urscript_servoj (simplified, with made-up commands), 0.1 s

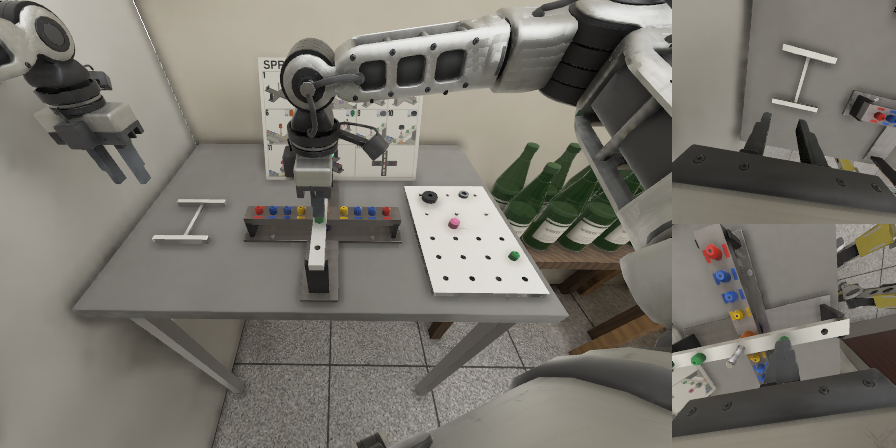R joints 104 33 -102 104 -80 83 0, 425 -109 121, 2 0 -100, -93 35 -1, 0. L joints 100 19 -101 46 102 -91 5, 598 194 149, 0 0 -100, -36 -93 0, 36. Torso joints 460. Base. Head -20 46. Camera 113 -27 419, 65 -24 -72, -34 -94 0
right: servoj([1.8202, 0.5830, -1.7828, 1.8192, -1.3974, 1.4420, -0.0040])
right: rq_move(255)
left: servoj([1.7473, 0.3385, -1.7631, 0.8046, 1.7864, -1.5962, 0.0892])
left: rq_move(172)
set_torso([0.460])
set_base([0.000, 0.000, 0.0000])
set_head([-0.3492, 0.8102])

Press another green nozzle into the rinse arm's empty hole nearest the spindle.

right: servoj([1.7896, 0.5782, -1.8033, 1.8125, -1.4184, 1.4187, -0.0077])
left: servoj([1.7452, 0.3269, -1.7628, 0.7801, 1.7876, -1.6011, 0.0770])
set_torso([0.458])
set_base([0.000, 0.000, 0.0001])
